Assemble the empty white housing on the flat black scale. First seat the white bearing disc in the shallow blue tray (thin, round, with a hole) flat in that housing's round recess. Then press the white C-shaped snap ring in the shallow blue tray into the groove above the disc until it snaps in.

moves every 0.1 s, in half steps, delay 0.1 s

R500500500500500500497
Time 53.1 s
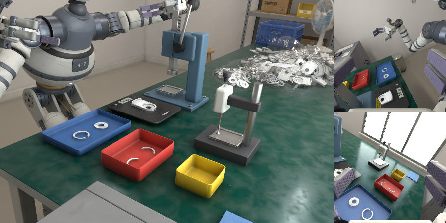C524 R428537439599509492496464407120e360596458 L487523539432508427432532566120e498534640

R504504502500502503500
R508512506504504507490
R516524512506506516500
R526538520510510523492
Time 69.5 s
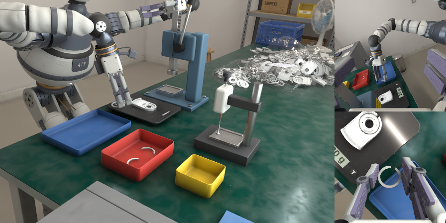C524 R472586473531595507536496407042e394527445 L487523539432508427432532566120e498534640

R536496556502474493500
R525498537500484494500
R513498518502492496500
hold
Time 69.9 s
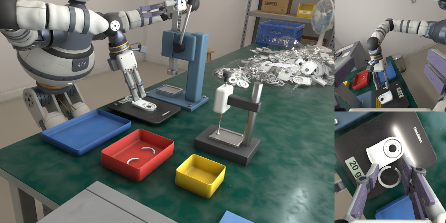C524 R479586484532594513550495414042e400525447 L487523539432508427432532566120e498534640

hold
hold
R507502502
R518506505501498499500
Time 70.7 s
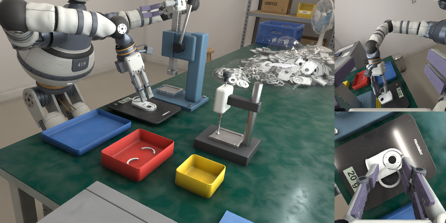C524 R487588486534593516552495415042e407527449 L487523539432508427432532566120e498534640

R532516509
R521516505
R511514503
R504512502e502516496
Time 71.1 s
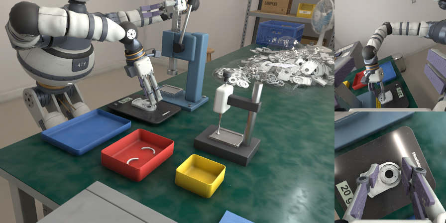C524 R492591488536592516553494415042e411529451 L487523539432508427432532566120e498534640

R500508500e498514494
R499506499e496508496
R500502500500498500500e500500500
R497502500
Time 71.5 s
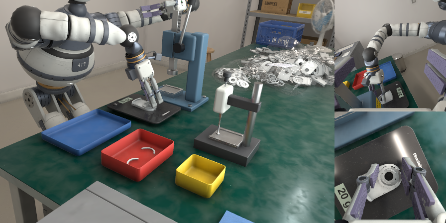C524 R493593488536592516553494415042e411531450 L487523539432508427432532566120e498534640

hold
R496500498
hold
R500500500
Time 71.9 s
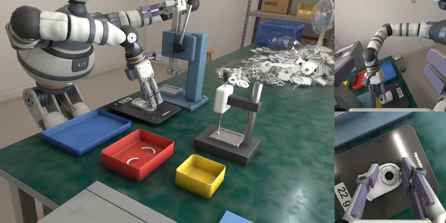C524 R492593488536592516553494416042e411531450 L487523539432508427432532566120e498534640

hold
hold
R500500500500500500508
hold
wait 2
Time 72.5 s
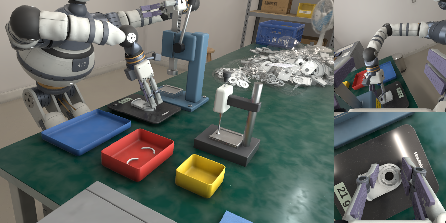C524 R492593488536592516553494416042e411531450 L487523539432508427432532566120e498534640

hold
hold
hold
hold
R499494499
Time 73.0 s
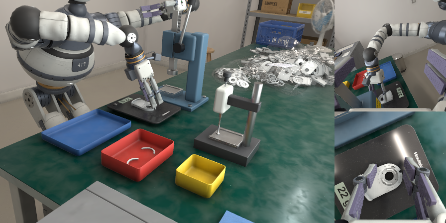C524 R492593488536592516553494416050e411531450 L487523539432508427432532566120e498534640

R497490500501502499496
R496484501501506499500
R496484501501510499485
R496488501504520499500
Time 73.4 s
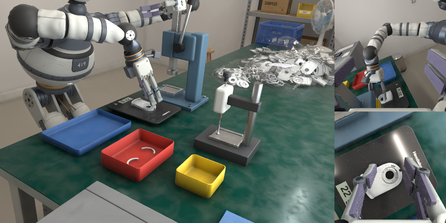C524 R491590488537592516551494414050e410530450 L487523539432508427432532566120e498534640

R494494502506528498477
R494498505507534496500
R494500505507536496487
R494500505506536498500
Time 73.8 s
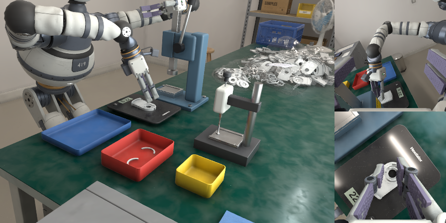C524 R490589489542590511528498404012e408527450 L487523539432508427432532566120e498534640

R494500505506536498488
R494504505506532498500
R496506504504528496500e504502502
R497510503503518497500
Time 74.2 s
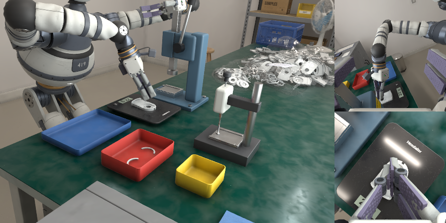C524 R489590490546589503505501400000e408526450 L487523539432508427432532566120e498534640

R499512501501510499500
R499516501
R499516501
R499516501
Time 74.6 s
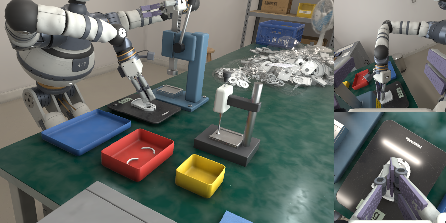C524 R489592490547588502500502400000e408527450 L487523539432508427432532566120e498534640

R500514500
R500516500
R500520500
R500522500
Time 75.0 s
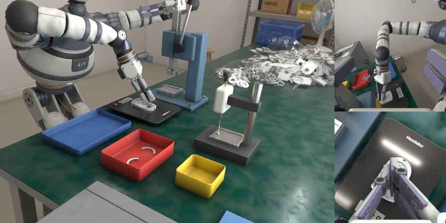C524 R489593490548588502501502400000e409527450 L487523539432508427432532566120e498534640

R500524500
hold
hold
hold
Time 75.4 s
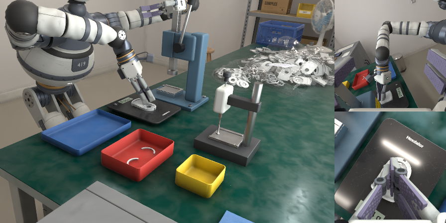C524 R489593490548588502501501400000e409528450 L487523539432508427432532566120e498534640

R500518500
R500510500
R500496500
R499482499503502500513
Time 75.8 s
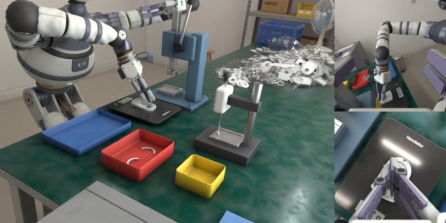C524 R489593490547588502501502400000e409527450 L487523539432508427432532566120e498534640

R490462498502500496500
R477452499499500490540
R462444499500500484540
R449442500501500480540
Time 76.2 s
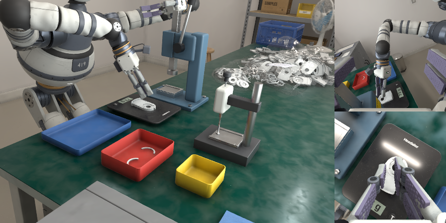C524 R484584490552585502500502400040e401524448 L487523539432508427432532566120e498534640

R443442499501500477530
R446446500501500477525
R459458499501500483500
R473472500502498490500
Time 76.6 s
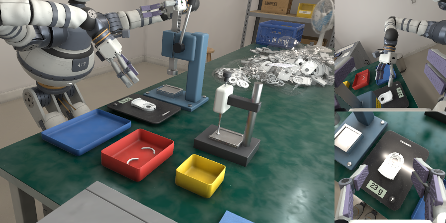C524 R473573490565576502501503400080e385524444 L487523539432508427432532566120e498534640

R487488501
R497496500500500500500
R500500500
hold
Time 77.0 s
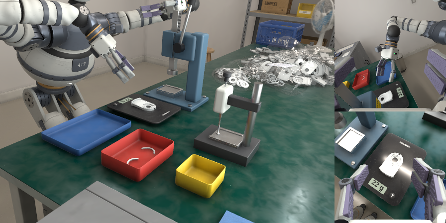C524 R472571490567574503501503400080e382524444 L487523539432508427432532566120e498534640

hold
hold
hold
hold
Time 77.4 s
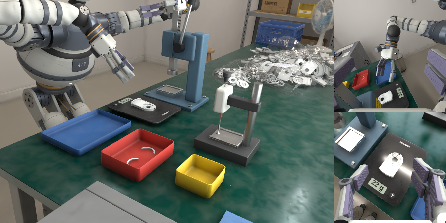C524 R472571490567575503501503400080e382524444 L487523539432508427432532566120e498534640

hold
hold
hold
hold
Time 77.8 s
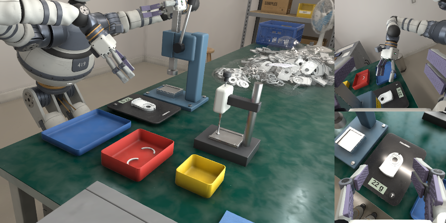C524 R472571490567575503501503400080e382524444 L487523539432508427432532566120e498534640

done
